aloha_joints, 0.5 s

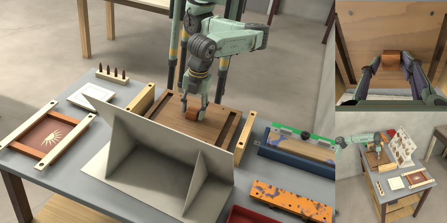R joints -55 103 80 83 78 101 156, 777 120 60, 0 0 -100, 11 99 0, 54. Torso joints 574. Base. Camera 1710 272 792, -76 -20 -62, -30 95 6
[-0.961, 1.795, 1.395, 1.448, 1.370, 1.769, 2.725, 0.45, 0.574, 0.000, 0.000, 0.000]

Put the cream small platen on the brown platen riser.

[-0.944, 1.839, 1.363, 1.400, 1.338, 1.814, 2.740, 0.45, 0.574, 0.000, 0.000, 0.000]
